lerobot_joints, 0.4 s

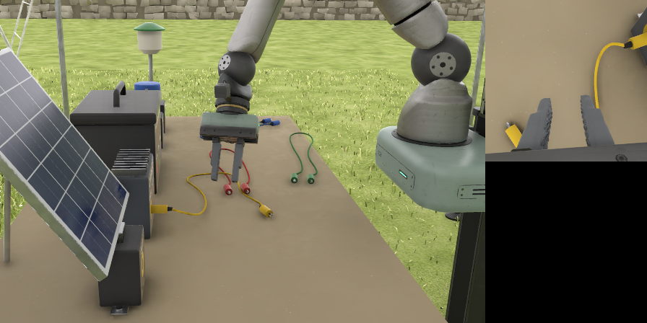R joints 20 35 19 123 50 26 -126, 489 85 870, 13 49 -86, 97 -25 1, 30. Torso joints 532. Base. Camera 560 1111 1230, -10 -95 -31, -100 10 2
{"j1.pos": 19.9, "j2.pos": 35.3, "j3.pos": 19.3, "j4.pos": 122.9, "j5.pos": 49.5, "j6.pos": 25.7, "j7.pos": -125.7, "grip.pos": 27, "t1.pos": 531.8, "forward.pos": 0.0, "left.pos": 0.0, "turn_left.pos": 0.0}

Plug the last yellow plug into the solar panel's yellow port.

{"j1.pos": 17.2, "j2.pos": 36.1, "j3.pos": 13.8, "j4.pos": 123.2, "j5.pos": 31.2, "j6.pos": 34.5, "j7.pos": -136.8, "grip.pos": 27, "t1.pos": 531.6, "forward.pos": 0.0, "left.pos": 0.0, "turn_left.pos": 0.0}
